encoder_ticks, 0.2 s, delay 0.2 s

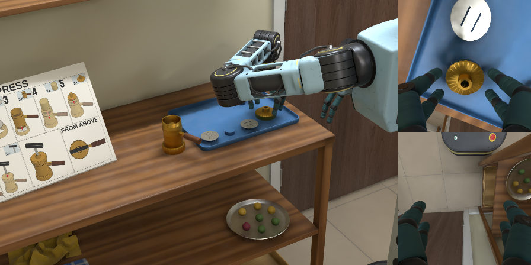R joints 22 8 -39 104 23 -115 -45, 406 -63 -25, 0 0 -100, 0 100 0, 112, tips 19 -66 131, 19 66 131, -19 66 131, -19 -66 131. L joints 65 48 -72 104 -106 93 83, 465 198 41, -1 0 -100, 86 51 -1, 66, tips 19 41 131, 19 -41 131, -19 -41 131, -19 41 131. Torso joints 646. Base. Camera -991 1034 948, 79 -33 -51, -41 -91 -5
2304,2144,1603,3233,2304,735,1538,112,19,-66,131,19,66,131,-19,66,131,-19,-66,131,2791,2595,1224,3227,843,3103,2997,66,19,41,131,19,-41,131,-19,-41,131,-19,41,131,646,0,0,2048

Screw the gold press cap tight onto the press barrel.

2304,2144,1603,3233,2304,735,1538,112,19,-66,131,19,66,131,-19,66,131,-19,-66,131,2769,2591,1210,3215,820,3074,2992,55,19,32,131,19,-33,131,-19,-32,131,-19,32,131,646,0,0,2048
